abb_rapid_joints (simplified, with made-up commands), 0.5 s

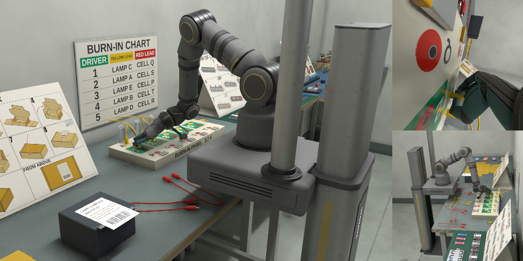R joints 6 54 -18 110 -80 -77 -41, 499 13 46, 77 26 -58, -24 96 10, 1, tips 12 29 90, 15 47 92, 6 38 53. Torso joints 584. Base. Camera -308 905 499, 51 -80 -32, -84 -54 2
MoveAbsJ [5.7,54.1,-18.0,109.9,-80.1,-76.8,-40.7], v10, fine, tool0;
g_MoveTo 0.5;
Set_thumb [12.4,29.3,89.9];
Set_index [15.4,47.4,91.7];
Set_middle [5.6,37.6,52.7];
Set_torso [583.6];
Set_base [0.0,0.0,0.0];

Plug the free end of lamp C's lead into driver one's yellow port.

MoveAbsJ [5.7,53.8,-18.1,110.2,-80.3,-76.9,-40.7], v10, fine, tool0;
g_MoveTo 0.0;
Set_thumb [12.6,28.6,90.1];
Set_index [15.5,47.3,91.8];
Set_middle [5.6,37.1,53.3];
Set_base [0.2,0.1,0.0];
